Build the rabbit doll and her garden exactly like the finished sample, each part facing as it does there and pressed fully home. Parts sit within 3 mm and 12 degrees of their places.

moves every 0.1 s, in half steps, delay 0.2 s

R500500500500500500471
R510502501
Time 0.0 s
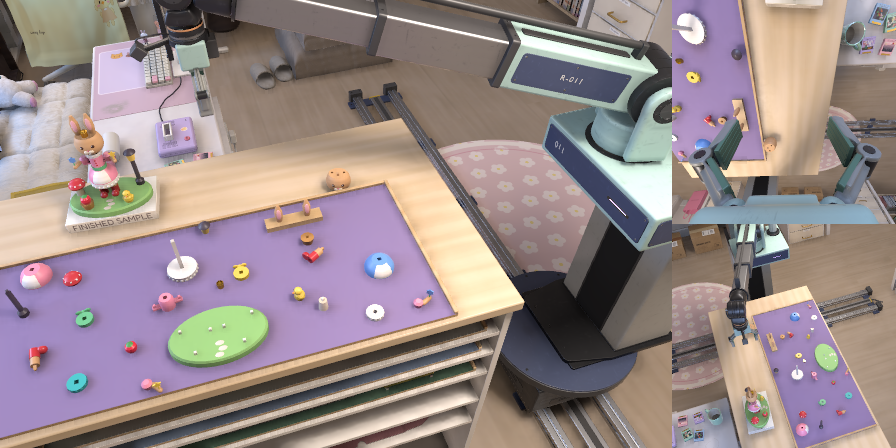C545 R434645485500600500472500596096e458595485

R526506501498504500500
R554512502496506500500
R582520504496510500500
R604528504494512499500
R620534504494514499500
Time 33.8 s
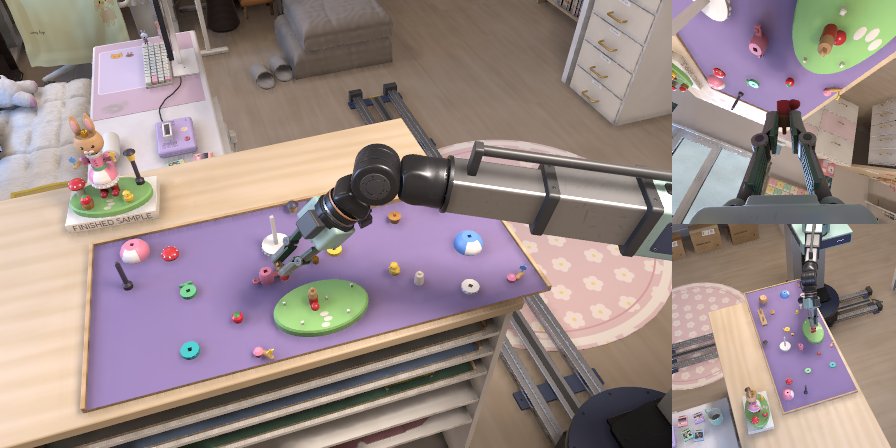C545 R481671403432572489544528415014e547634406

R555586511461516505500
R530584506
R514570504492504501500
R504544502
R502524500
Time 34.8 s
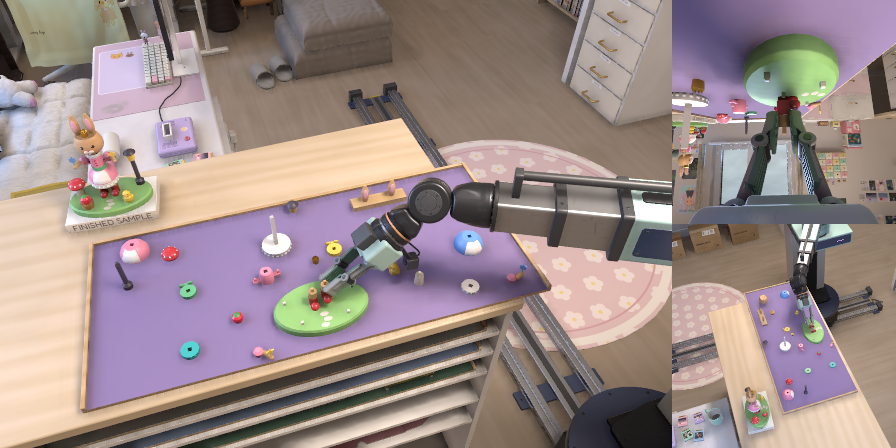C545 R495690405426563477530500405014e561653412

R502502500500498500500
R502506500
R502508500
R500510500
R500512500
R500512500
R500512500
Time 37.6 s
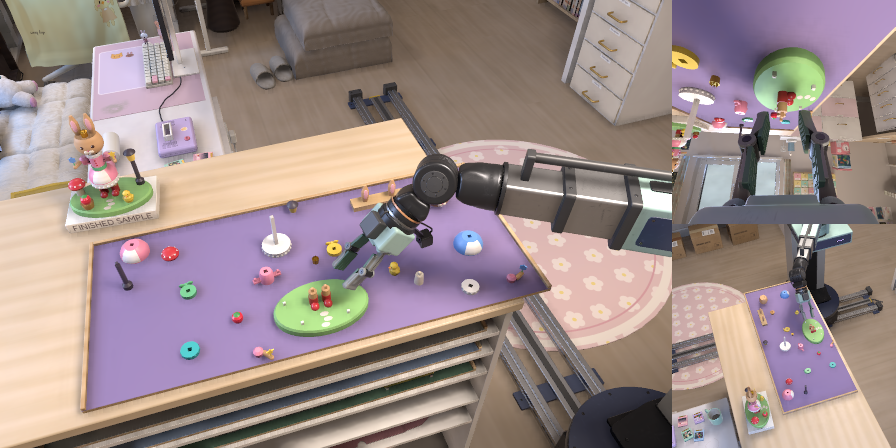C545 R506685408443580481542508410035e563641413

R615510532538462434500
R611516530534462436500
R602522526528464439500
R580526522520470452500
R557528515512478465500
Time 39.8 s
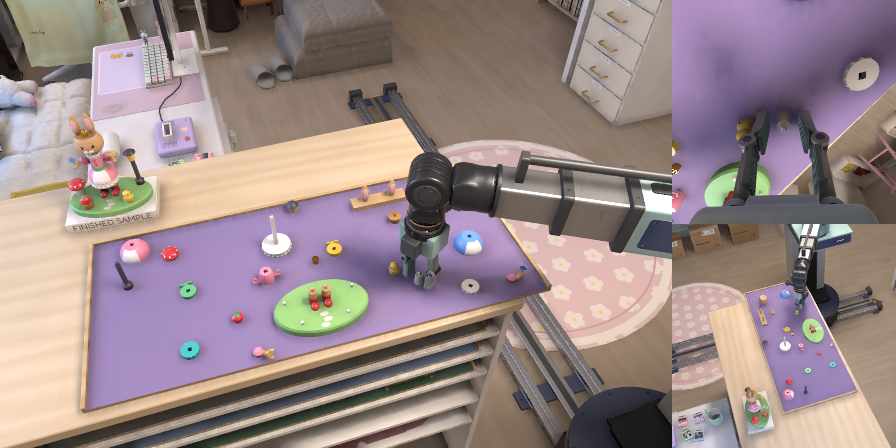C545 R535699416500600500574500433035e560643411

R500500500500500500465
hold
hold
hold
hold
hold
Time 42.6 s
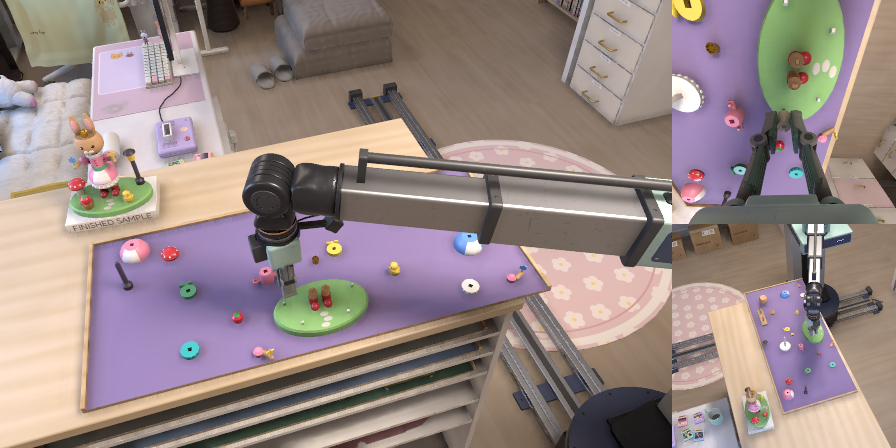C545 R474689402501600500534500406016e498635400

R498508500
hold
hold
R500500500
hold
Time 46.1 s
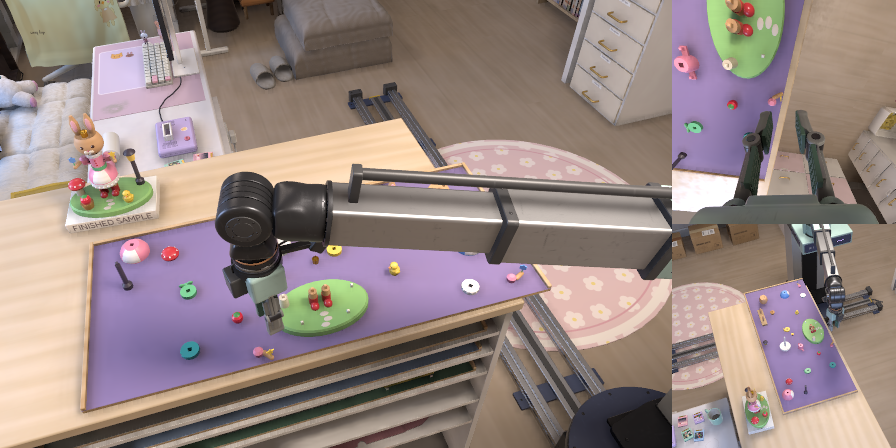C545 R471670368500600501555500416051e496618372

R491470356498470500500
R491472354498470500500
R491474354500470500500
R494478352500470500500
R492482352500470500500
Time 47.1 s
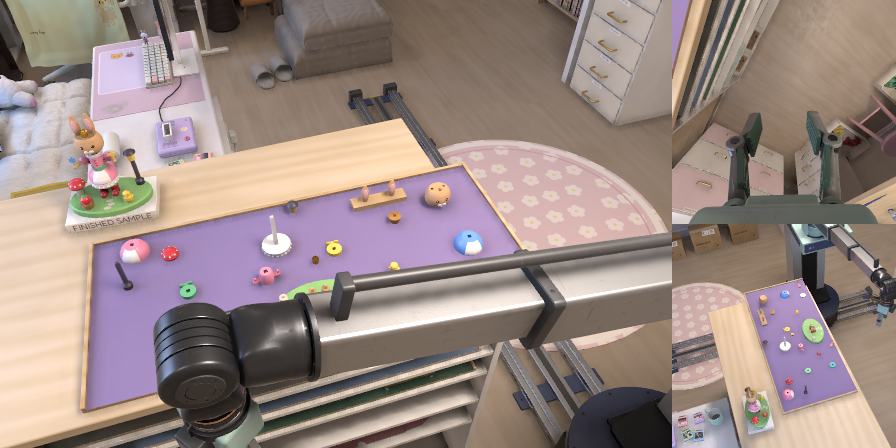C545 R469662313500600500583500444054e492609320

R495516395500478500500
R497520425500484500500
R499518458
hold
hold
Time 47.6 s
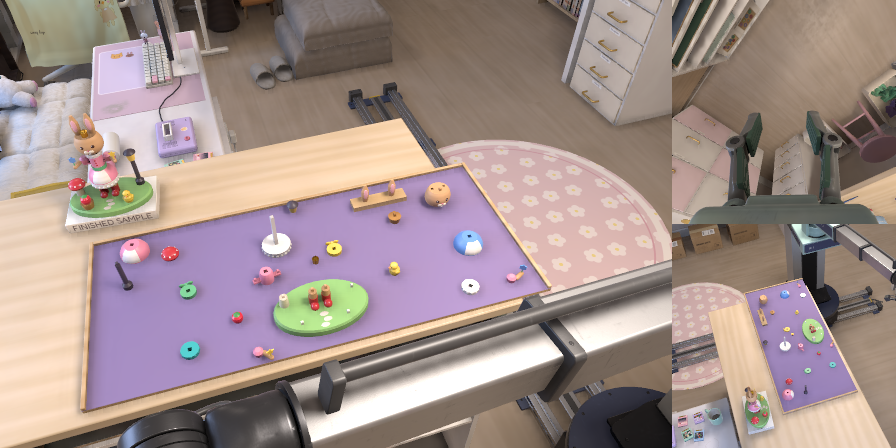C545 R468664293500600501590500456054e490612302

hold
hold
B500498500
B500494500
B500488500
B500481500
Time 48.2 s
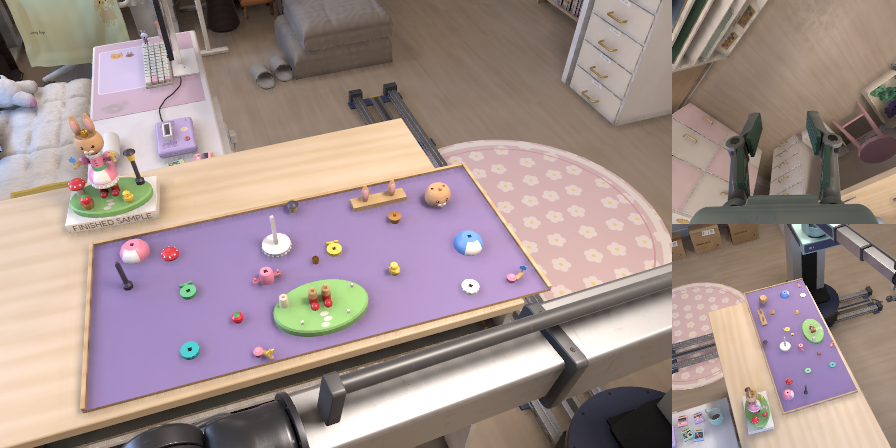C545 R468665292500600501590500456054e490612302

B500475500
B500469500
B500463500
B500458500
B500452500
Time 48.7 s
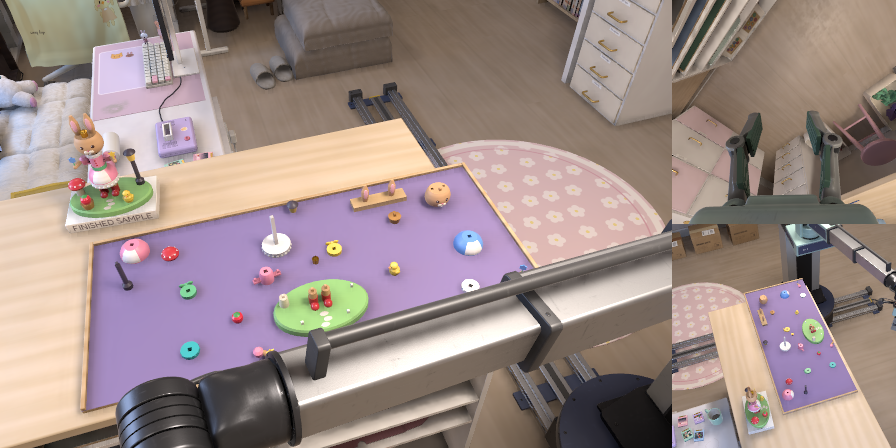C545 R464665306500600501590500456054e486612315

B500448501
B500443501
B500439500
B500435500
B500432500
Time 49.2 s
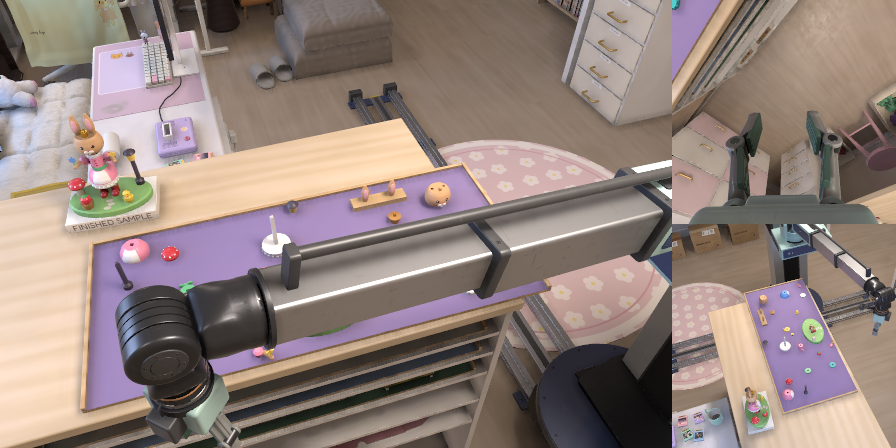C545 R456665332500600501590500457054e479612342

B500429500
B500427500
B500426501
B500425501
B500424500
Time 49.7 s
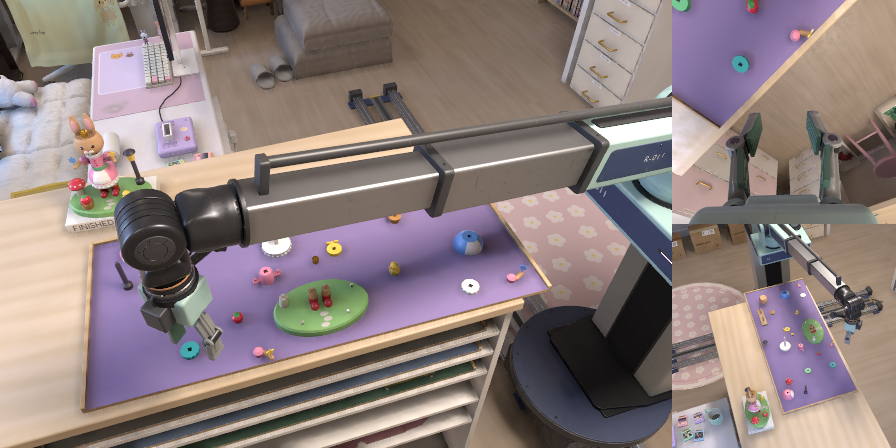C545 R445665368500600500590500457054e468612378

B500423500
B500424500
B500426501
B500428500
B500429500
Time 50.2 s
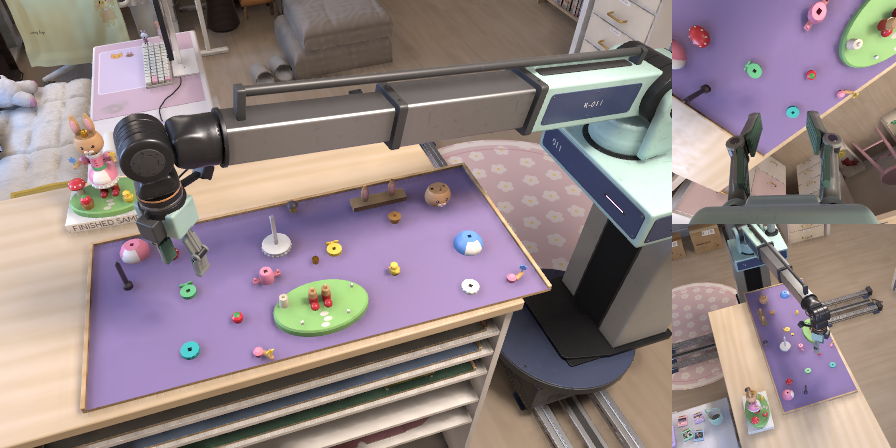C545 R434665406500600500590500457054e457612416

B500432500
B500435501
B500439501
B500443500
B500448500
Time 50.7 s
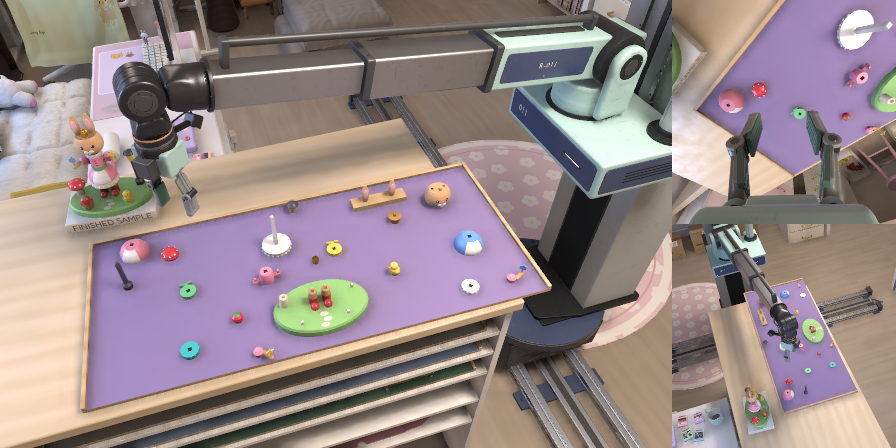C545 R425665439500600500590500457054e447612449

B500453500
B499458500
B499463500
B500469500
B501475500
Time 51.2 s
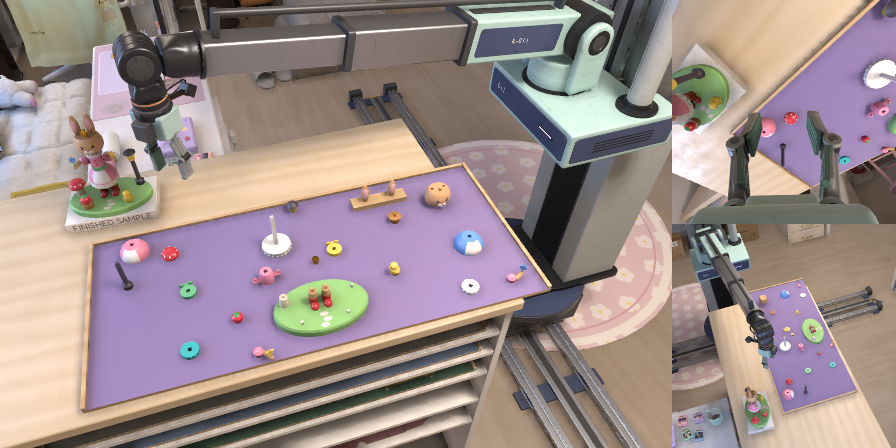C545 R418665464500600500590500457054e441612472

B500482500
B499488500
hold
hold
hold
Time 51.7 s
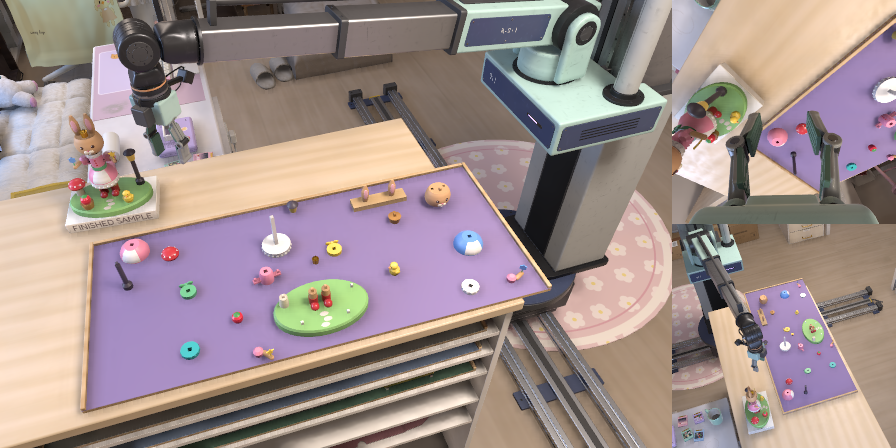C545 R416665471500600500590500457054e438612480

R500500500
hold
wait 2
R498498486500496500500
R498498468500492500500
R494508437500486500500
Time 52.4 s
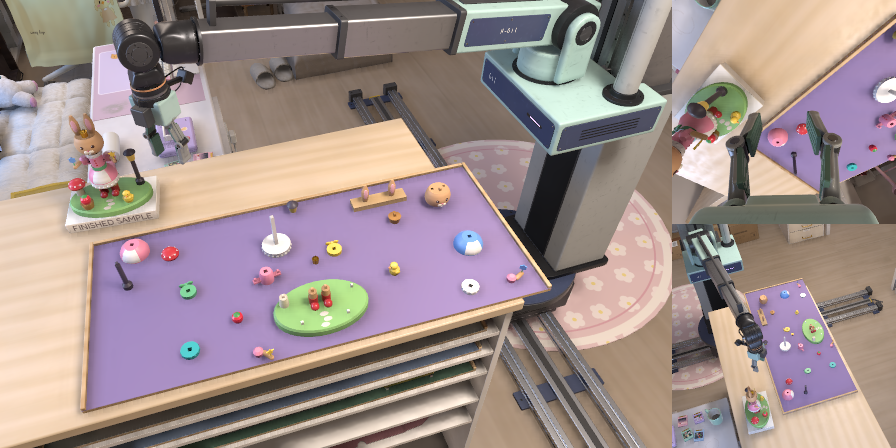C545 R415665471500600500590500457054e438612480

R492526414500482500500
R490548398500478500500
R489564392500476500500
R491580394500476500500
R490588402498478500500
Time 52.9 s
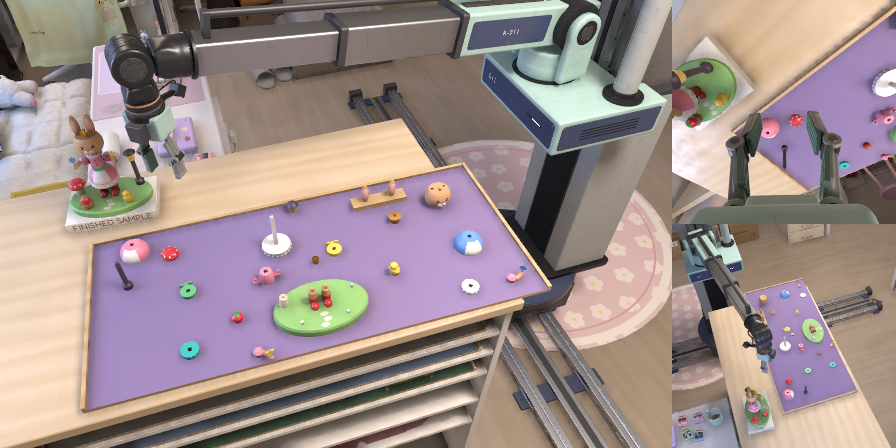C545 R414671454500600501595500469054e436617465

R492598418498482500500
R494598437498486500500
R497586459
R499568476500494502500
R499542490
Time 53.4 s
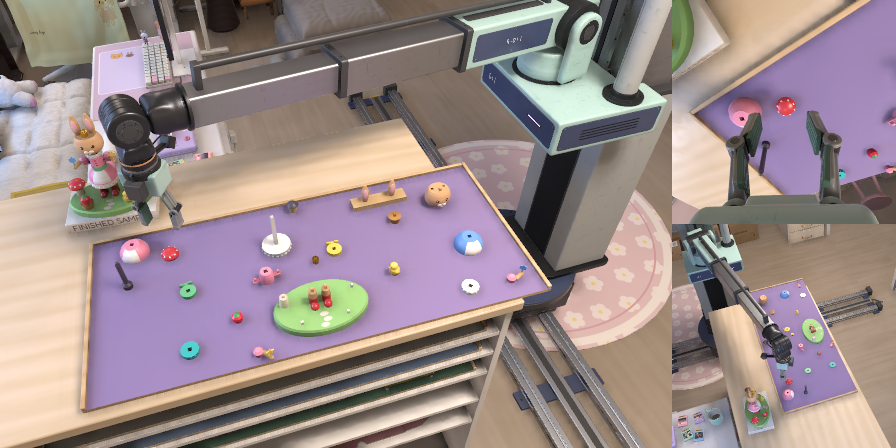C545 R413687440501600500598500480054e434633451

hold
hold
hold
hold
hold
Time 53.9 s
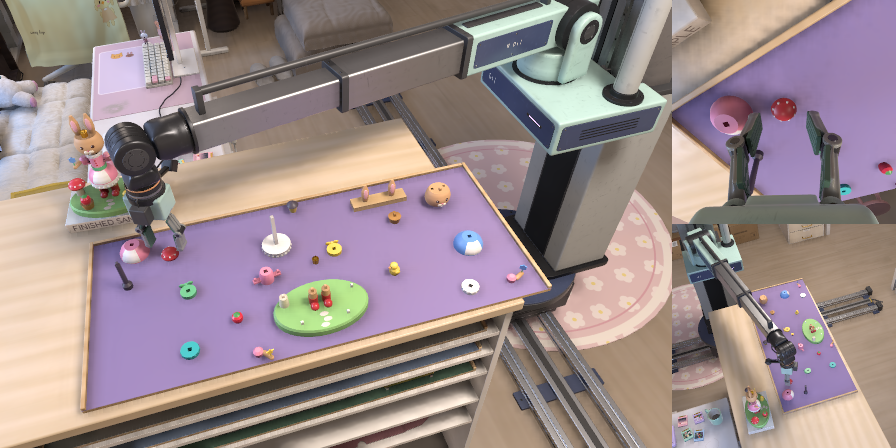C545 R412694437500600500598500482054e434638450

hold
hold
R500500498
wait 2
R500510500
R500522500
R500532500
R500536500
R500530500
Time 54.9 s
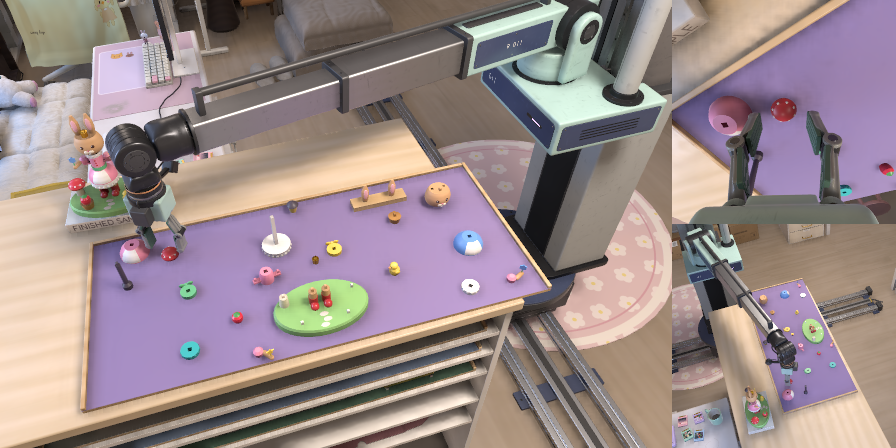C545 R412696437500600500598500482054e434640450

R500520500
R500510500
hold
R500502500500500500460
R500500500500500500460
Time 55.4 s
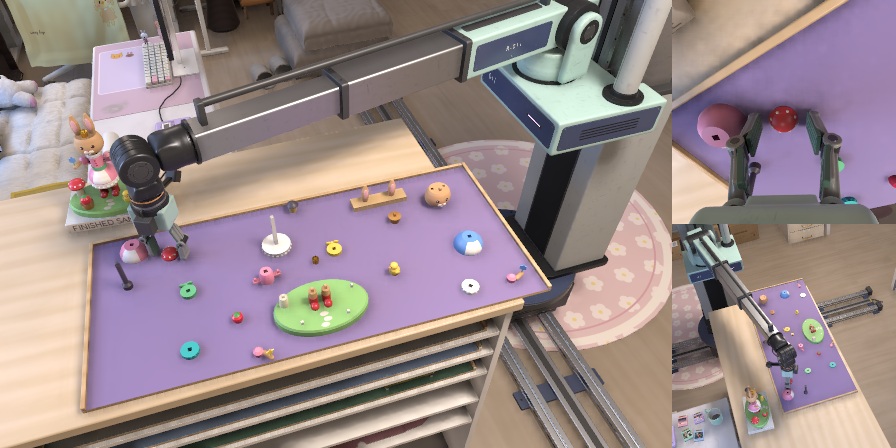C545 R412701437500600500598500482054e434644450

R500500500500500500460
R500500500500500500460
R500500500500500500464
hold
hold
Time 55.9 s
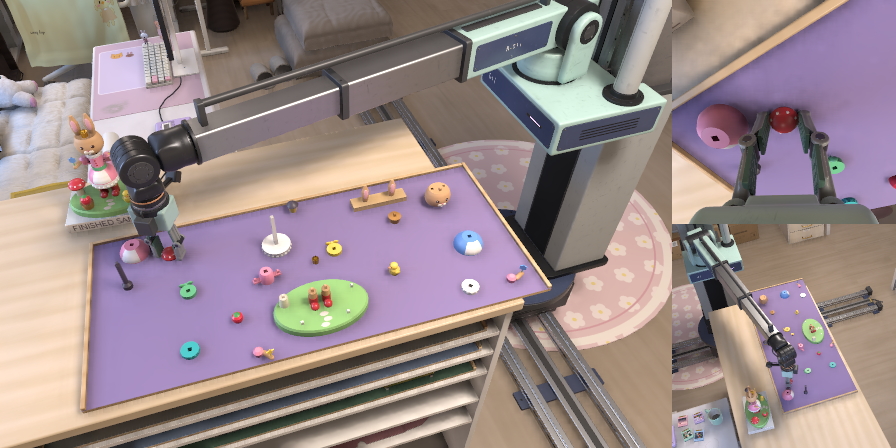C545 R412701437500600500598500482034e434644450

hold
R500482500
R502462500496500498500
R509432495485500494500
R519410490467500488500
R532402484448500480500
R543402477431500472500
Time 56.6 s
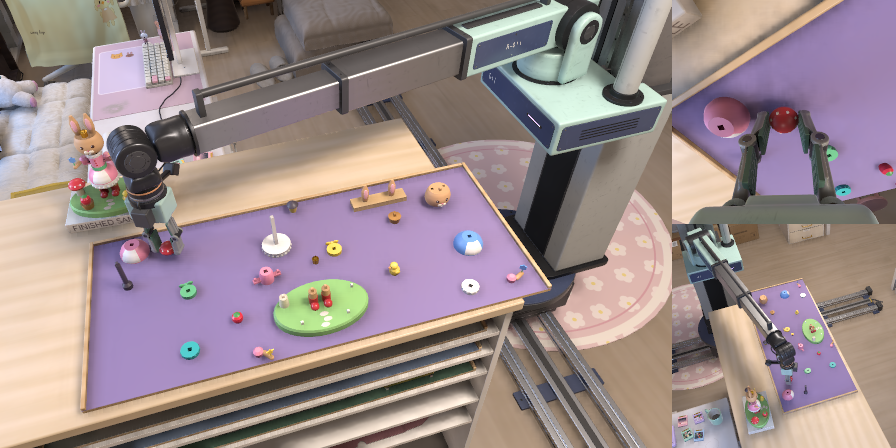C545 R414692436502600494598497482034e434637452

R550412472417500468500
R552422470410500465500
R554428470406500464500
R554434470406500462500
R556438470404500462500
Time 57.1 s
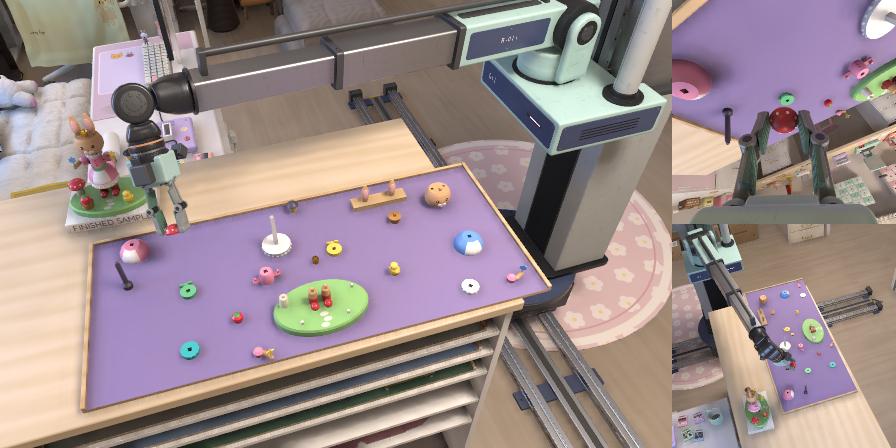C545 R423675431522581445595469491034e433631473

R554444472404500462500
R553448474404500462500
R551454478404500464500
R549460480408500465500
R547468481413502467500
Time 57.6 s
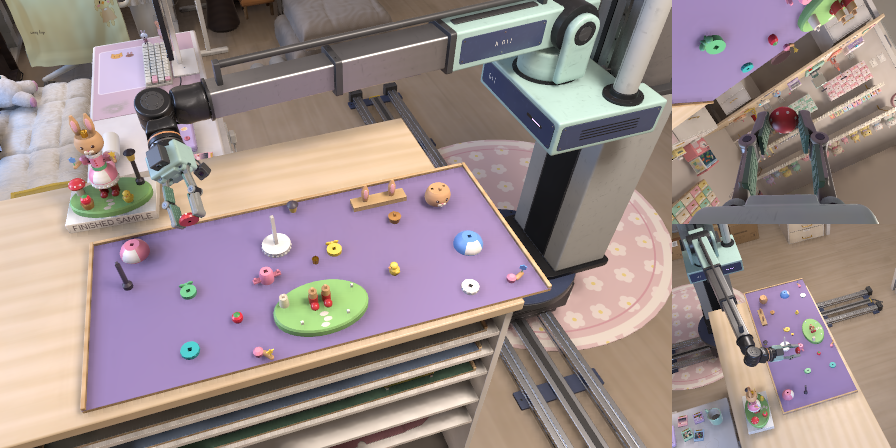C545 R434664426536524410583448519034e437650486

R538482484429502471500
R527494489446500479500
R515500494467500488500
hold
R502502498494500497500
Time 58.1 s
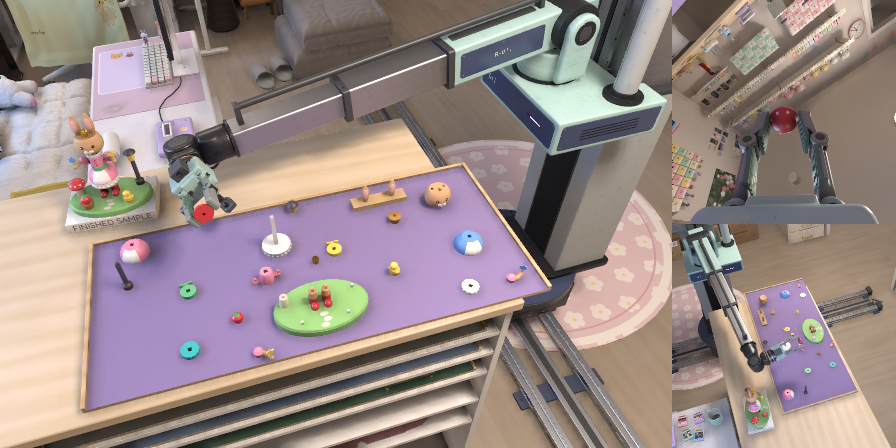C545 R441660423535476410574449543034e444671484

hold
hold
hold
hold
R507496495512500503500
R515492490523500509500
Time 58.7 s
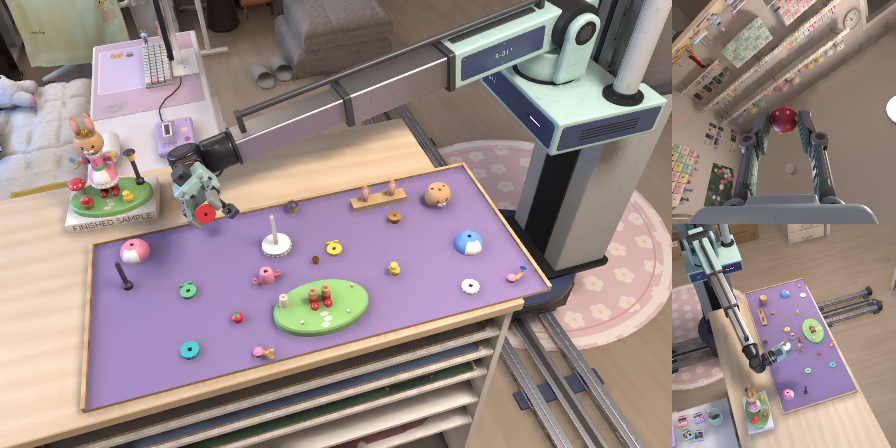C545 R441660423535473410574449544034e444673484

R531494480542500517500
R542500471560500523500
R551510462575500529500
R555520460585500532500
R557528461590500535500
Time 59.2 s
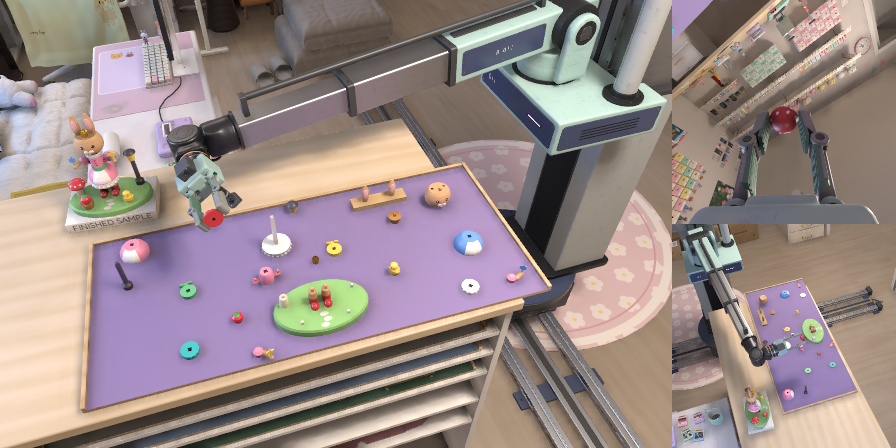C545 R448661417537510408580447527034e449657481

R555532462590502535500
R555534462590502535500
R555538464590502535500
R555542464590500535500
R554546466592500535500
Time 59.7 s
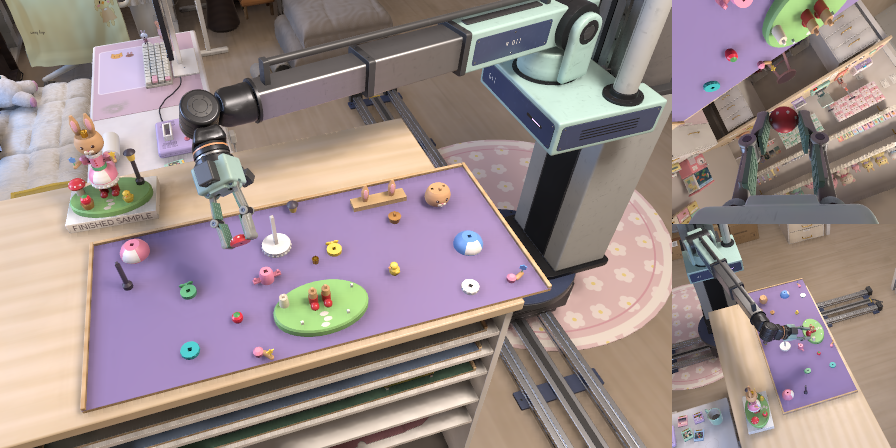C545 R459666410528564428591459499034e464632464

R552552466590500535500
R552558468588500535500
R546568471579500532500
R541574475569500528500
R528572483548500520500
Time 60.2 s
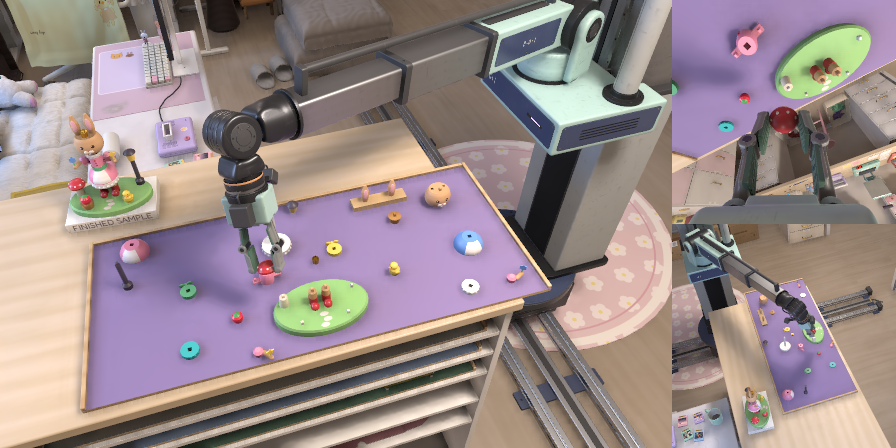C545 R470677404509597479598487483034e483625433

R517560490529500512500
R506540497
hold
hold
hold
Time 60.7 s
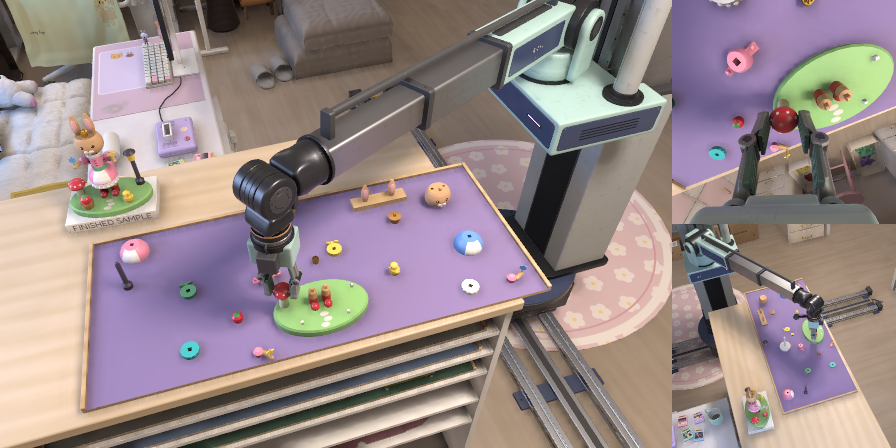C545 R473688402500600500598500481034e491633419

hold
R500504500
R498506502
R498508502
R498510502
R500510500
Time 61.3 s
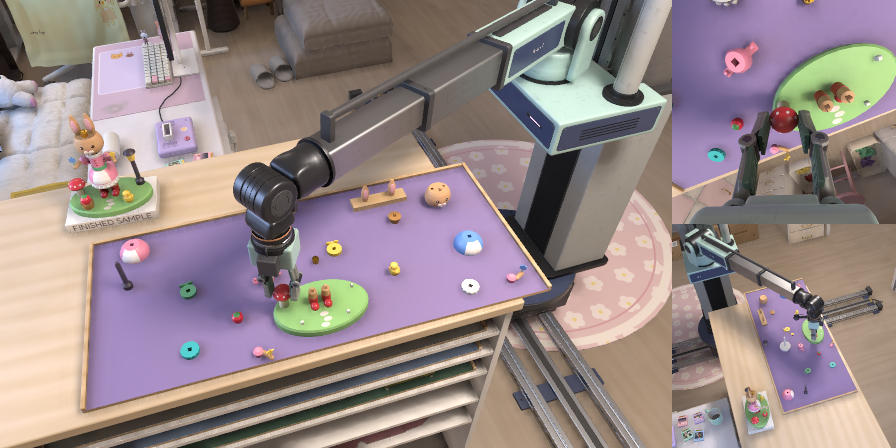C545 R473689402500600500598500481034e490634420

R500512500
hold
hold
hold
hold
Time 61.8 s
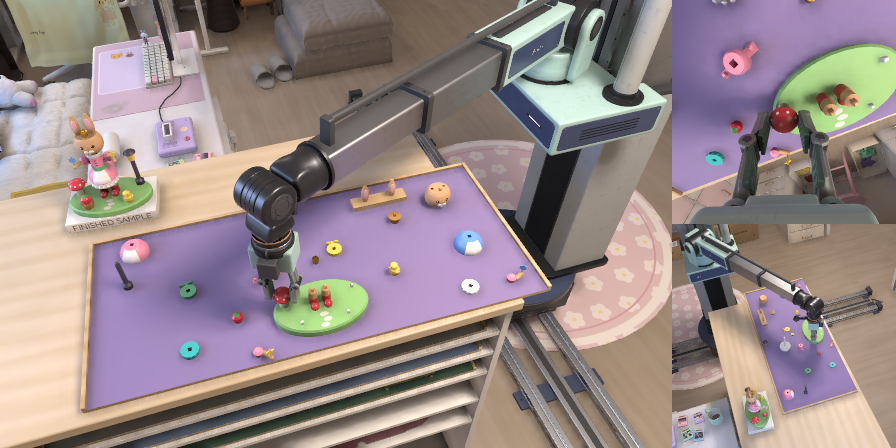C545 R473691402500600500598500481034e490635420

R500502500
R500506500
R500510500
R500514500
R500518500
R500520500
hold
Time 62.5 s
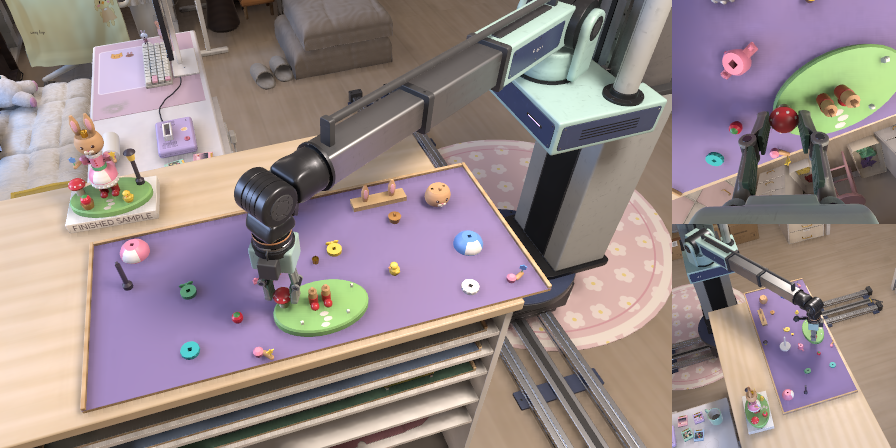C545 R473691402499600500598501481034e490636420

hold
R498510500
R498504500
R498502500
R500500500500500500513
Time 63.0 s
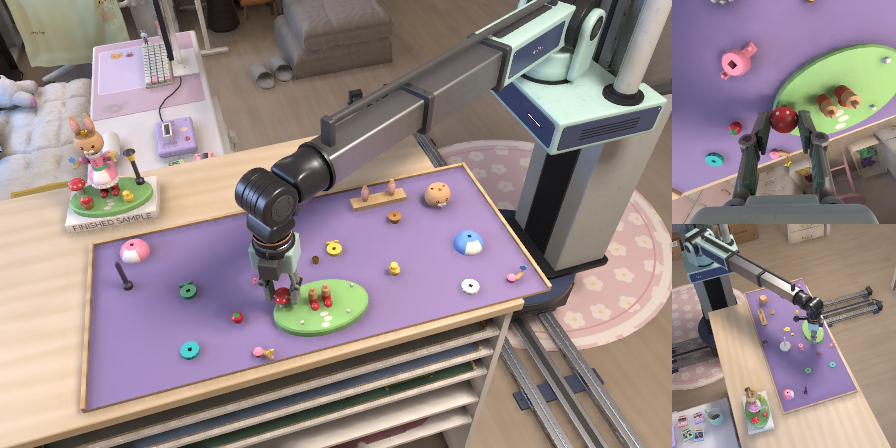C545 R473692402500600500598500481034e490636420

hold
hold
R500498500
hold
hold
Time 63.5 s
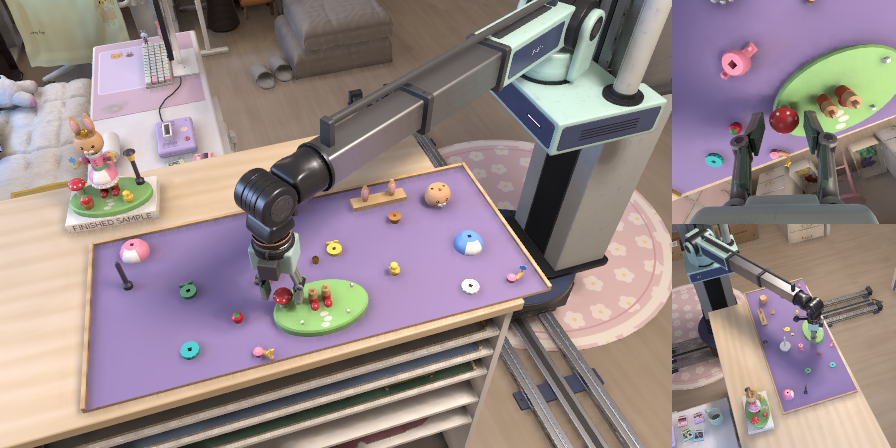C545 R473692402500600500598500481047e490636420

R502482502
R507464507500500500497
R527448525
R549446548
R572454573
R588464589
